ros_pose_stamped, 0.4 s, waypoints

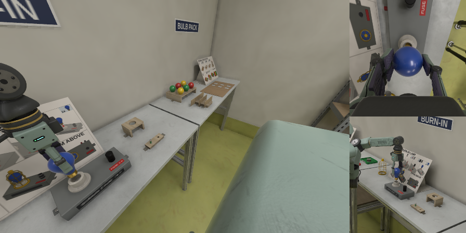R 614 11 172, 0 0 -100, -99 -15 1, 58. Base. Camera 216 -65 485, 56 -61 -57, -73 -68 0
pose: {position: {x: 0.6141, y: 0.0110, z: 0.1715}, orientation: {x: 0.758, y: -0.653, z: 0.000, w: 0.003}}
gripper: {position: 0.0578}
base: {forward: 0.0000, left: 0.0000, turn_left: 0.000}

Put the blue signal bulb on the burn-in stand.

pose: {position: {x: 0.6139, y: 0.0116, z: 0.1628}, orientation: {x: 0.783, y: -0.622, z: 0.000, w: 0.002}}
gripper: {position: 0.0550}
base: {forward: -0.0001, left: 0.0002, turn_left: 0.000}
